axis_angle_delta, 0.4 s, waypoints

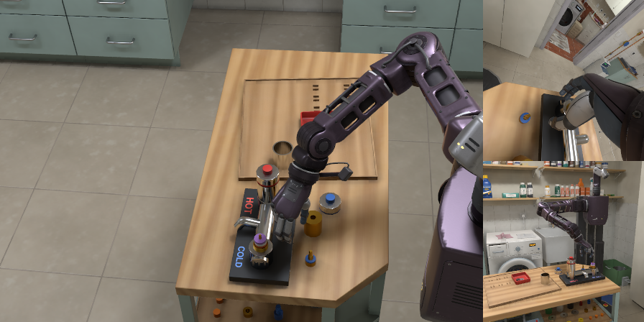R 402 -176 121, -2 -2 -100, 33 94 -2, 44, tips 13 11 105, 20 69 105, 5 68 105, -8 34 55, -17 33 50. Base. Camera 118 745 1319, 27 -64 -72, -94 -34 -6

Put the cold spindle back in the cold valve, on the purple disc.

position: -3.2 -1.1 -5.3; rotation: 0.08 -0.10 0.99 12.3; gripper: 4.1; thumb: 0.0 0.1 0.0; index: 0.0 -0.2 0.0; middle: 0.0 -0.1 0.0; little: 0.0 0.0 0.0
base: 0.0 0.0 0.0
